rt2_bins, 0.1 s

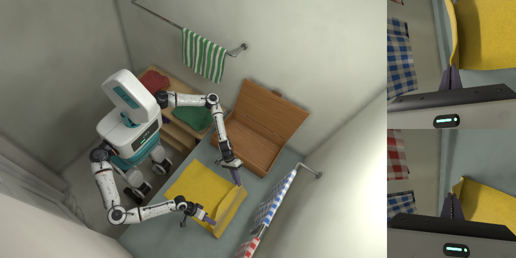R 697 -101 944, 71 23 -67, -68 1 -73, 3. L 696 177 942, 70 -29 -65, -68 0 -73, 3. Base. Camera 683 -370 2303, -27 43 -86, 80 60 5

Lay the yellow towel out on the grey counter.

0 122 128 123 128 130 130 245 122 128 123 129 130 127 255 128 128 128
